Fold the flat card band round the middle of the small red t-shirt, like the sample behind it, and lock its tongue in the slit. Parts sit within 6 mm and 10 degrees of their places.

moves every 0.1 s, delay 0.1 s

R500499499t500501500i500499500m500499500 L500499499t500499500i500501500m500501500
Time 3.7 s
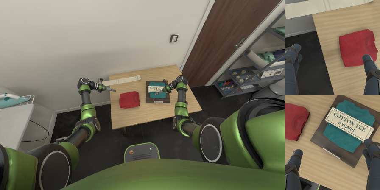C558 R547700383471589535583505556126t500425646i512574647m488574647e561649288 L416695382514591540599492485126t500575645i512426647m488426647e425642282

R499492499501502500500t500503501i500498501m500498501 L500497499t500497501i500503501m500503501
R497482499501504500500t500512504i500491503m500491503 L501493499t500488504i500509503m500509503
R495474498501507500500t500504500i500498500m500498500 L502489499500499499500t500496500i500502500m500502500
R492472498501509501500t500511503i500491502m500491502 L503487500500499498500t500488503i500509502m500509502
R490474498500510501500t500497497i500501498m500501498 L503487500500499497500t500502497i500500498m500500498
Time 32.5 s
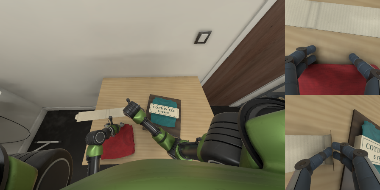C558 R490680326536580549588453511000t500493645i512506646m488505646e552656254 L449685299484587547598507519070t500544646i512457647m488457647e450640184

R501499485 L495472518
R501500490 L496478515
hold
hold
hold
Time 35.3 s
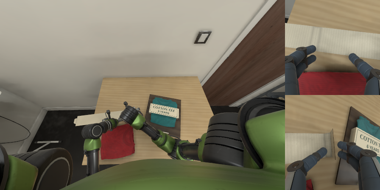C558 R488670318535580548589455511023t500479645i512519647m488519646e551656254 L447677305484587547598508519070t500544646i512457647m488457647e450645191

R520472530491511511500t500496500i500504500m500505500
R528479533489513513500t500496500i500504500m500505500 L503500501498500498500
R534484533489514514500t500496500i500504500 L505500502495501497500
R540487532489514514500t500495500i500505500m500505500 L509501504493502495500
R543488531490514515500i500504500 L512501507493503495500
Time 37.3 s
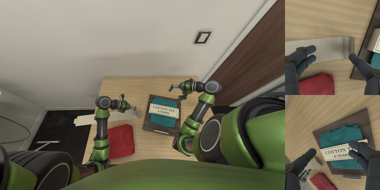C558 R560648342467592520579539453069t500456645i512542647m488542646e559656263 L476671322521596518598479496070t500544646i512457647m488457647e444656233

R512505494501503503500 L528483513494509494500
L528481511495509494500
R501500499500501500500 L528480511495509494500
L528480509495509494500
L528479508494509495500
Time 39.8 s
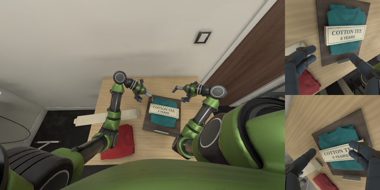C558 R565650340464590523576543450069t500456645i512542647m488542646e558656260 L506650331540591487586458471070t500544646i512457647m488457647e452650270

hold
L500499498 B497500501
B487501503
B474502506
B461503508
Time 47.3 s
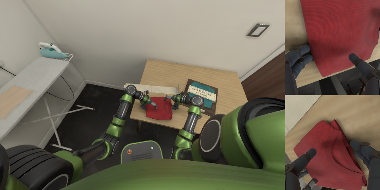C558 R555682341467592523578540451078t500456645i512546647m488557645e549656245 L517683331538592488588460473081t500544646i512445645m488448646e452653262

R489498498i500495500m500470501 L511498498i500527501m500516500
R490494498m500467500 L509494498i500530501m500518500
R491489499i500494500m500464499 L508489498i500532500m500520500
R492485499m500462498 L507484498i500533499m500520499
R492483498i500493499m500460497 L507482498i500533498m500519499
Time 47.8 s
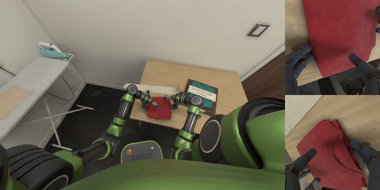C558 R553680341467592523578540451076t500456645i512544647m488555646e549656244 L518680330538592487588460473076t500544646i512449647m488453647e453652262

R493487498m500459496 L507485498i500533497m500518498
R493492498i500496500m500458495 Li500532496m500517498
Ri500499500m500458494 Li500531496
Ri500502501m500458494 Li500530496
Ri500504500m500460493 Li500529496m500511499
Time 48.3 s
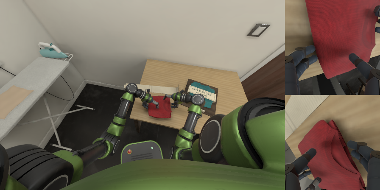C558 R553676341467591523577540451069t500456645i512540646m488545646e549656245 L519677330539591487587459473069t500544646i512456647m488461646e453652263

Rm500462493
Ri500502500 Li500528495m500508499
Lm500507499
Rm500472493 Li500527496m500505500
Rm500475494 Li500526496m500503500
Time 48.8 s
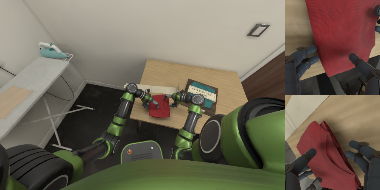C558 R553676341466591523577541451065t500456645i512543646m488533646e549656245 L519677330539591487587459473066t500544646i512459646m488464646e453652263

Rm500479495 Lm500501500
Rm500482497 Li500524497m500499500
R495498499m500486498 L504496499m500498500
R494490502500500502500m500488499 L502488499500500498500i500523497m500494500
R492481505500498501500m500491499 L500479499500499498500i500521497m500494500
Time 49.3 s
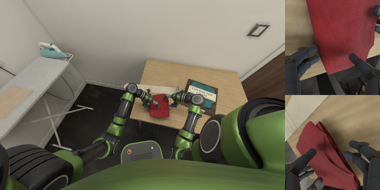C558 R552676341466591523577541451063t500456645i512543646m488531646e549656244 L519677330539591487587459473065t500544646i512461646m488463646e453652263

R489475509500496501500m500492499 L498473499500497499500i500519497m500495500
R487473512500495501500m500493499 L497472499501496499500
R485475514500494501500m500494500 L495474499501494499500i500516498
R483479517500492501500m500495500 L494478499500493499500i500514498
R481484519500491501500m500495500 L493484500500492499500i500512499
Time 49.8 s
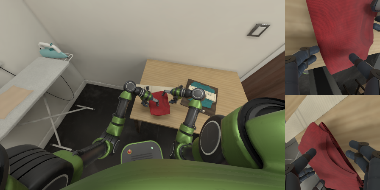C558 R548666346464591520580542457067t500456645i512543646m488537647e553656253 L517666331540591490589459479066t500544646i512465646m488458646e453652263

R479489521500490501500m500495499 L492489500500491499500i500510499
R477493523500490501500m500495499 L492493501500490499500i500508499
R476496524500489501500m500495499 L491496501500489499500i500507499
R474498524500488501500 L491498501501489499500i500506500
R473498525500487501500m500494499 L492499502501488499500i500504500
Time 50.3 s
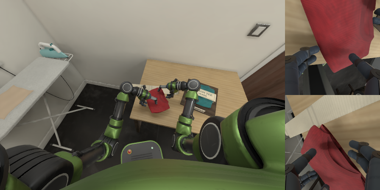C558 R540664355461591514586542469069t500456645i512543646m488541647e557655266 L514664331542591496590458492066t500544646i512464646m488458646e451653259

R472499525500487501500m500494499 L492499503501488499500i500503500
R471499525500487501500m500495500 L493499504500487499500i500503500
R469499525500487501500 L493499504500487500500i500503499
R468499524500487501500m500496500 L494499504500487500500
R468499523500487500500m500496500 L494499505501487500500i500504499
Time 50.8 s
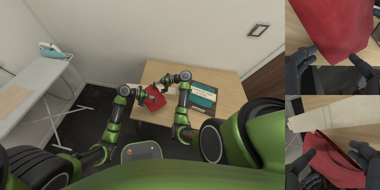C558 R529664366458591507590542486069t500456645i512543646m488541646e557652280 L511664333542591503590458509069t500544646i512459647m488458646e449655254

R469499522500487500500 L495499506501488499500i500504499
R469499521500487500500m500497500 L496499507501488499500
R469499519500488501500 L496498507501488499500
R470499517500488501500m500498500 L497499507501489500500i500504500
R473498516500489500500m500503500 L497500507500489500500i500497501
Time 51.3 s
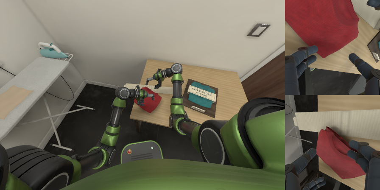C558 R518664373458591500591542500068t500456645i512543646m488539647e555648290 L510664336541591510588458522067t500544646i512462646m488458646e448655251

R475498515501490500500m500504500 L497499507500490500500i500495501
R476498513501491500500 L498499507500491500500
R479499511501492500500 L498499506501492500500
R481499508500492500500 L499499505501493500500
R485499507500494500500 L499499505500494500500
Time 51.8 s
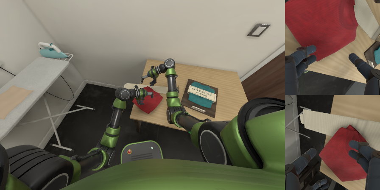C558 R509664379458591494590542513069t500456645i512543646m488542647e551643300 L509664339539591515584458533070t500544646i512457647m488458646e448655249

R488499505500495500500 L499499504500495500500
R492499503
hold
hold
hold
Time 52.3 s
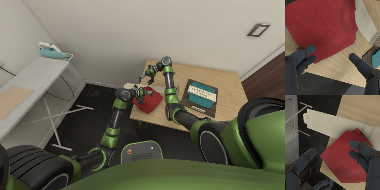C558 R505664381459591492589542517069t500456645i512543646m488542647e549640305 L509664341538591518582458538070t500544646i512457647m488458646e448655249

hold
B500497501
B500490504
B501479509
B501468513
B502458516
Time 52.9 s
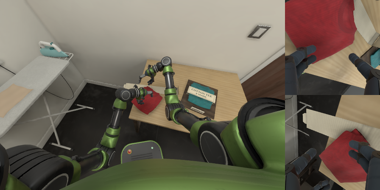C558 R506663381459591492589542517069t500456645i512543646m488542647e551640305 L509664341539590518582457538070t500544646i512457647m488458646e450655249

B502450519
L502500499 B503444523
B503439525
B504435526
B504433527
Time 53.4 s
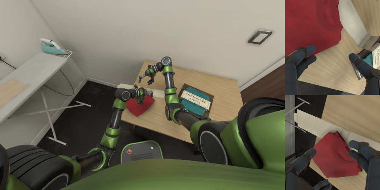C558 R505664381459591492589542517069t500456645i512543646m488542647e547640304 L509664341539591518582458538070t500544646i512457647m488458646e445655249

B504433527
B503435526
B503439525
B503444523
B502450520
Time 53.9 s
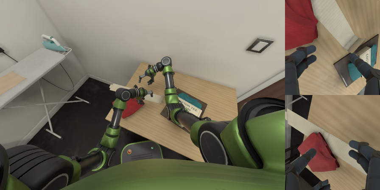C558 R505664381458591492589542517069t500456645i512543646m488542647e546640304 L508664341538591518583458538070t500544646i512457647m488458646e444655249

B502458517
B501467513
R498499498 B501477509
B500487505
hold
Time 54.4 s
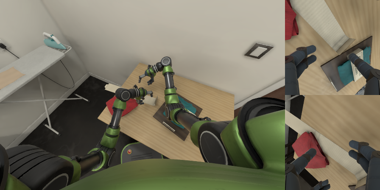C558 R504664381458591492589542517069t500456645i512543646m488542647e548640304 L508664340538591518583458538070t500544646i512457647m488458646e447655248

hold
hold
hold
hold
R497500499 L497501499
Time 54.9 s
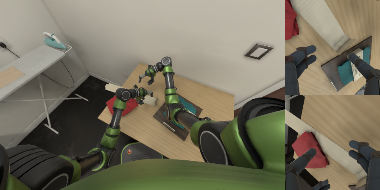C558 R505664381459591492589542517069t500456645i512543646m488542647e550640304 L509664340538591518582458538070t500544646i512457647m488458646e448655249

R492502498 L492502498
R486506497 L486506497
R483510497 L483510497
R484516497 L483516498
R486520498 L486521498
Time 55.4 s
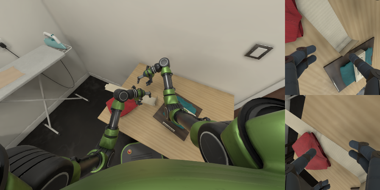C558 R501666381459591492589542517069t500456645i512543646m488542647e548641304 L505666340539591517582458538070t500544646i512457647m488458646e447656247

R491525498 L490525498
R494526498 L494527498
R497525498 L497525499
R498522499 L499521499
R499515499 L499515499
